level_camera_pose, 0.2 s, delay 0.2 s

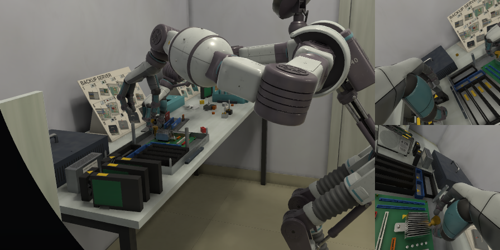R -157 472 1565, -6 100 -1, -80 -6 -60, 14, tips 14 34 153, 30 81 155, 9 55 87. L -160 310 1227, -1 100 0, 92 1 -39, 63, tips 22 -17 153, 30 -99 154, 6 -100 154. Base. Camera 1325, -1 29 96, 100 4 0
R461618641494600499420494440014t500500500i500500500m500500500 L460577557499600500592501461063t500500500i500500500m500500500 B500500500

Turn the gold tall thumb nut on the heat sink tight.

R461618641494600499420494440000t493515499i508486499m500500499 Li500501500
